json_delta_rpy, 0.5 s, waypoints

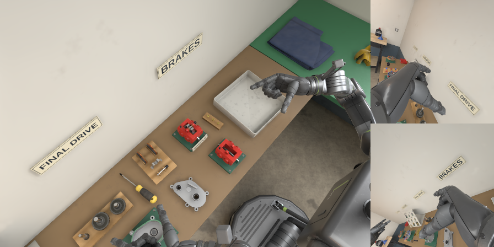R 425 -70 1243, 7 100 -5, 100 -7 -3, 72, tips 15 -12 123, 16 105 124, 6 44 74, -10 40 66, -21 39 60. L 430 443 1304, 94 -4 -34, -13 -96 -24, 72, tips 15 12 123, 16 -105 124, 6 -43 74, -10 -40 66, -22 -39 60. Base. Camera 310 411 1904, 32 -33 -89, -73 -69 -1

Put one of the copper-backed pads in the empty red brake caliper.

{"right": {"position": {"x": 0.0, "y": 0.0, "z": 0.1}, "rotation": {"roll": -0.1, "pitch": 0.1, "yaw": 0.0}, "thumb": {"thumb_x": -0.2, "thumb_y": 0.3, "thumb_z": 0.1}, "index": {"index_x": 0.1, "index_y": 0.2, "index_z": 0.4}, "middle": {"middle_x": -0.1, "middle_y": -0.3, "middle_z": 0.7}, "ring": {"ring_x": 0.0, "ring_y": 0.1, "ring_z": -0.2}, "little": {"little_x": 0.6, "little_y": 0.3, "little_z": -0.2}}, "left": {"position": {"x": 19.8, "y": 36.3, "z": -99.1}, "rotation": {"roll": 12.7, "pitch": 28.5, "yaw": -10.8}, "thumb": {"thumb_x": -0.1, "thumb_y": -0.3, "thumb_z": 0.1}, "index": {"index_x": 0.2, "index_y": -0.2, "index_z": 0.4}, "middle": {"middle_x": 0.0, "middle_y": 0.0, "middle_z": -0.1}, "ring": {"ring_x": 0.0, "ring_y": 0.0, "ring_z": -0.3}, "little": {"little_x": 0.7, "little_y": 0.0, "little_z": 0.7}}, "base": {"forward": 0.1, "left": 0.1, "turn_left": 0.0}}
